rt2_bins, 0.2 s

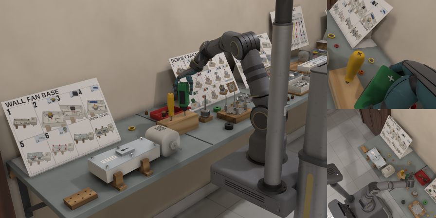R 519 -39 182, -14 22 -97, 90 43 -4, 53, tips 13 7 105, 18 72 105, 3 72 105. Base. Camera -571 1056 703, 70 -62 -36, -68 -73 -5

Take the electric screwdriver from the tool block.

0 127 129 129 108 114 129 105 128 132 128 128 124 128 128 124 128 128 128 128
